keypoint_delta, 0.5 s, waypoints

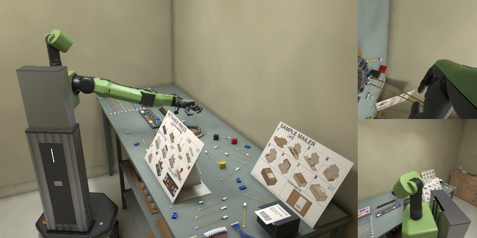R 92 775 1816, 22 21 -95, 96 -25 16, 10, tips 17 29 107, 17 65 108, 6 44 74, -10 40 66. Base. Camera 913, 0 41 91, 100 1 0

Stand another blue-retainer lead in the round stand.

R434438607599544551595531575t500499500i500500501m500500500r500500500 B500500500
